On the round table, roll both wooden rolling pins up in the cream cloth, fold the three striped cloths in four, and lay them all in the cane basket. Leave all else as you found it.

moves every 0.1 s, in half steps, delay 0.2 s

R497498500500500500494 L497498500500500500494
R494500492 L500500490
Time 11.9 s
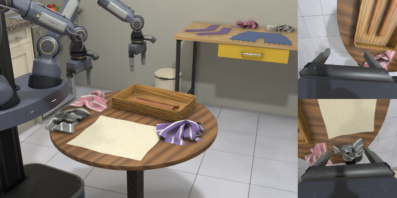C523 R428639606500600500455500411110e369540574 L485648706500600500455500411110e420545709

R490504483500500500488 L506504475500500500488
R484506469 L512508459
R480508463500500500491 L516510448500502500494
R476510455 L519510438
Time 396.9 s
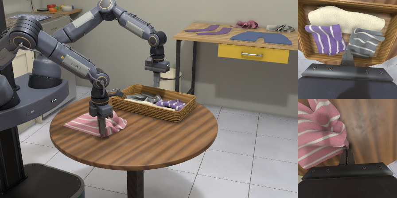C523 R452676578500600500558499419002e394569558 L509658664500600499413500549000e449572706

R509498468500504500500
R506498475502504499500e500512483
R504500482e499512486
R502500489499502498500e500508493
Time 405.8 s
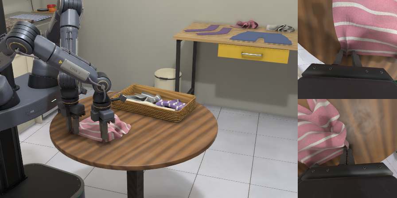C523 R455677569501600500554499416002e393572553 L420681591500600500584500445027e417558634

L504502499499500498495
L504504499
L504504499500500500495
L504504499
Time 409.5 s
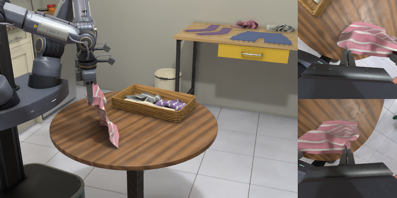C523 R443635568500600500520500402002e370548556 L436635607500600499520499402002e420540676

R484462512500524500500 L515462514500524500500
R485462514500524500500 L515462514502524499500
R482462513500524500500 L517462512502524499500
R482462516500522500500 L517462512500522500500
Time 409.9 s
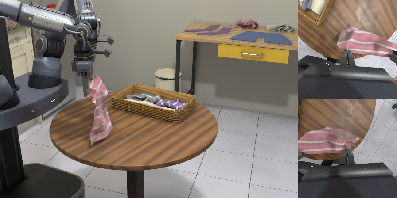C523 R440627570500600500503500400002e366544559 L439627610500600499503499400002e419539681

R482464516500522500500 L514464512500522500500
R482466516500522500500 L514466512500522500500
R482468516500522500500 L514470512500522500500
R485470516500520500500 L513472510500520500500
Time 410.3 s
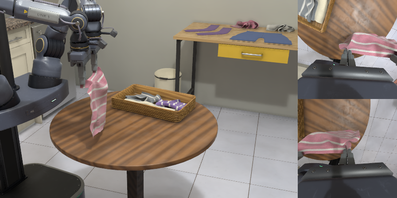C523 R437619573501600500486500401002e361541561 L443619612500600499487499401002e418539684

R483474518501520502500 L507474510500520500500
R482478516500518500500 L506476511500518500500
R480480517500518500500 L504480509502518499500
R480482517500516500500 L502482509502516499500
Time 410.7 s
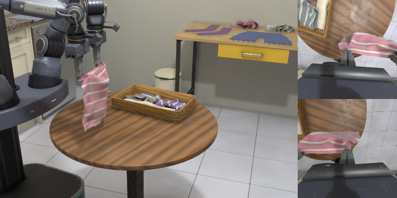C523 R433613576500600500472500404002e357539564 L446613615500600499472499404002e417539686

R479484516500516500500 L499484508500516500500
R480486517500514500500 L498486511500514500500
R482488516500512500500 L497488510500512500500
R487490512500510500500 L498492507500510500500
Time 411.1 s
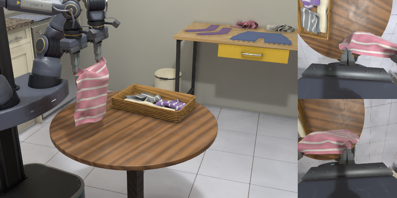C523 R430610579500600500461500408002e354537565 L447610616500600500461500408002e417538688

R490494507
L498498501
hold
L498498501
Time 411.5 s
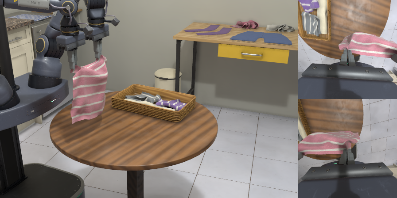C523 R427608581500600500454500411002e351536566 L446608618500600500454500411002e416538689

hold
hold
hold
hold
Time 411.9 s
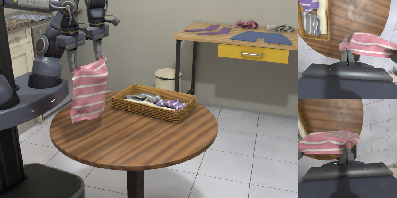C523 R427608581500600500455500411002e351536566 L446608618500600500455500411002e416538689

hold
hold
hold
hold
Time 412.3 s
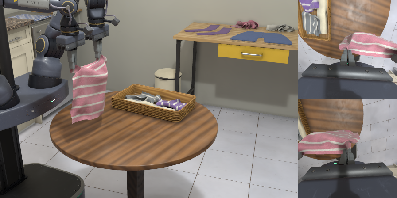C523 R427608581500600500455500411002e351536566 L447608618500600500455500411002e416538689

hold
hold
hold
hold
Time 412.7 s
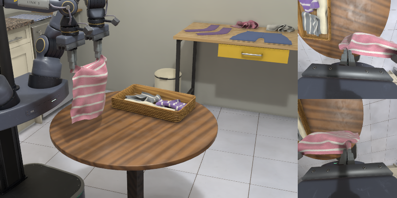C523 R427608581500600500455500411002e351536566 L447608618500600500455500411002e416538689

hold
R495506506 L494506505
R490514510 L490514510
R485520514 L485520514
R482524516 L483524518
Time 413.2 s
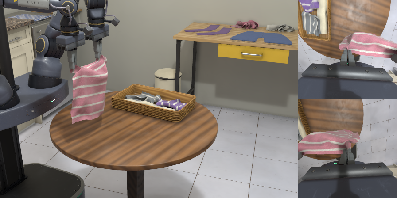C523 R427608582500600500455500411002e351536566 L446608618500600500455500411002e416538689

R483528518 L483528518
R485530516 L485530516
R488532514 L487530512
R492530509 L492528509
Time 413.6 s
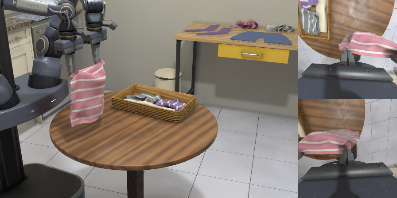C523 R424613585500600500455500411002e350536566 L443614621500600500455500411002e414537692

R496528505 L496528505
R503526500 L502528503
R508528497 L509528498e521510494
R512528496 L512528496
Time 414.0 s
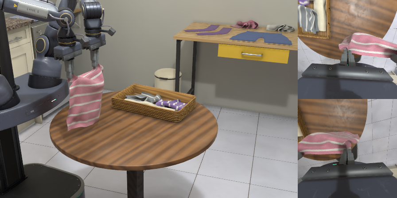C523 R423620587500600500455500411002e351536566 L442620623500600500455500411002e414537692

R514528495 L514528492
R515526494 L514526492
R516522491 L517522492
R518520491 L518520491
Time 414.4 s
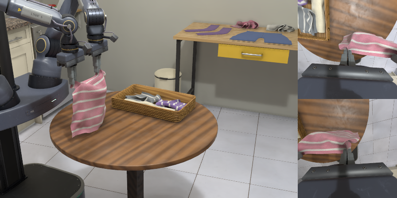C523 R425626586500600500455500411002e355538566 L444626622500600500455500411002e418539690

R522520489 L522520489
R523518488 L523518488499500498500
R525516486 L523518488
R525516486e529516488 L525516486
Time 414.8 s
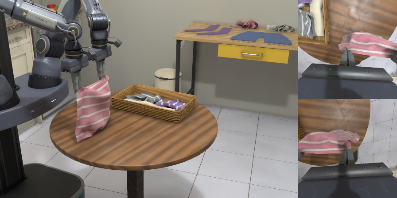C523 R429631584500600500455500411002e360539565 L449631620500600500455500411002e422541687

R528518484 L528516484
R528518484 L530516483
R528518484 L528518484
R529516486 L528516487
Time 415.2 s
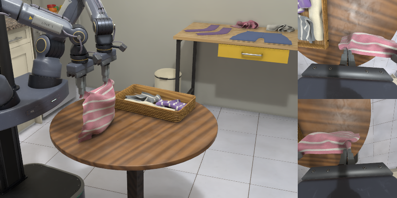C523 R435635581500600500455500411002e366542563 L454635617500600499455499411002e427544683

R531516484 L529518486
R530518483 L531518484
R530518483 L531518482
R531518482 L531518482
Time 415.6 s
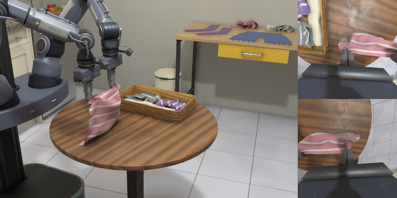C523 R441638578500600500455500411002e372546563 L460638614500600499455499411002e431548679

R531518484 L531518482
R532518483 L532518483
R532518483 L532518483
R532518483 L532518483
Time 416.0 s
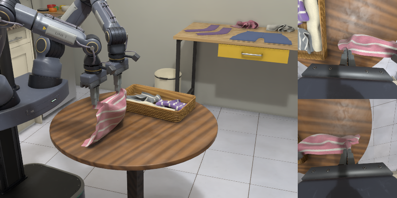C523 R448643574500600500455500411002e378550562 L467643610500600499455499411002e436552675

R531518484 L531516484
R530516483 L529516486
R528516484 L528516484
R529516486 L528518484
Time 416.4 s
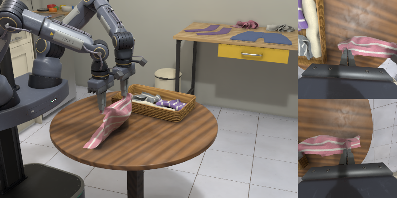C523 R455647570500600500455500411002e384555561 L474647606500600499455499411002e440557670

R529518486 L528518484
R531518484 L529518486
R529518486 L529518486
R529518486 L529518486
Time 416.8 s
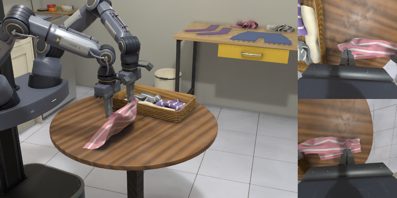C523 R461650567500600500455500411002e389560561 L481650603500600499455499411002e443562666

R526518485 L528516487
R525516486 L525516486
R522514489 L522514489
R520512490 L519512488
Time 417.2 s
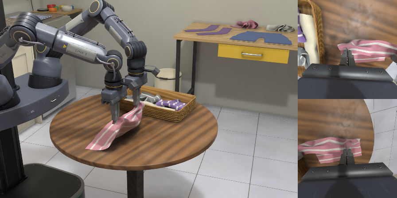C523 R468654564500600500455500411002e394566561 L487654600500600499455499411002e446568661

R516508491 L514508492
R511506494 L511506494
R505502496 L505502496
hold
